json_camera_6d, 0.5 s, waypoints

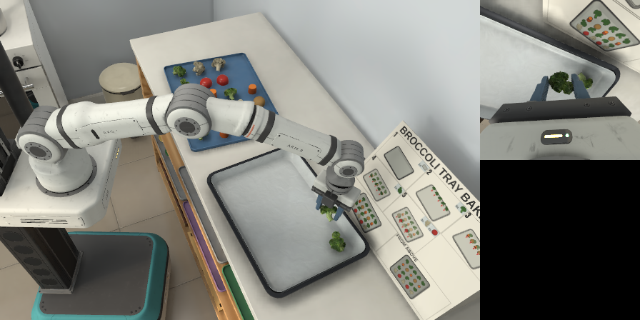R 241 137 1129, -4 63 78, 80 48 -35, 45. Base. Camera 1030, 4 -63 -78
{"arm": {"position": [0.241, 0.137, 1.129], "rotation": [0.595, -0.613, 0.520, 0.803, 0.482, -0.350], "gripper": 0.045}, "base": [0.000, 0.000, 0.000]}

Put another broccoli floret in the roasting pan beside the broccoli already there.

{"arm": {"position": [0.244, 0.156, 1.141], "rotation": [0.595, -0.613, 0.520, 0.803, 0.483, -0.350], "gripper": 0.042}, "base": [0.000, 0.000, 0.000]}
